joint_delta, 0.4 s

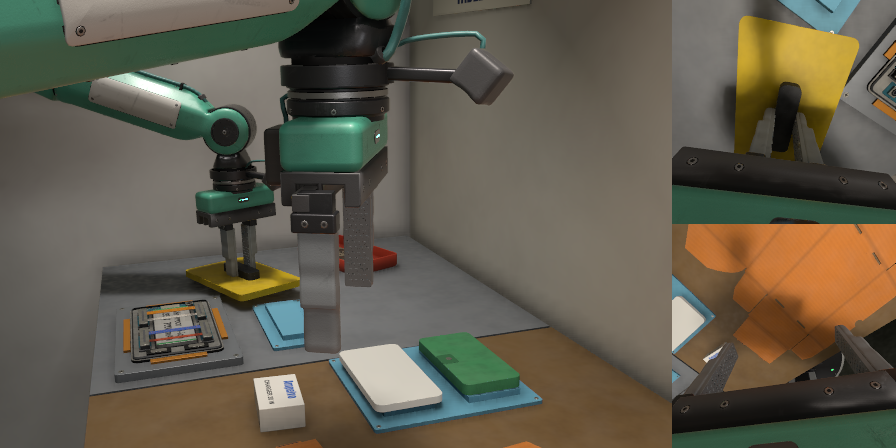R joints 41 10 -63 87 40 -98 60, 530 11 194, 0 0 -100, 0 -100 0, 110. L joints -33 36 15 95 42 -69 -50, 257 557 36, 2 -1 -100, -65 -76 0, 20. Torso joints 824. Base. Camera 622 -423 353, -21 95 -24, 98 21 -3

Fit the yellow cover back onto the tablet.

R500500500501500499500500 L465489470612454463525488 B500500500
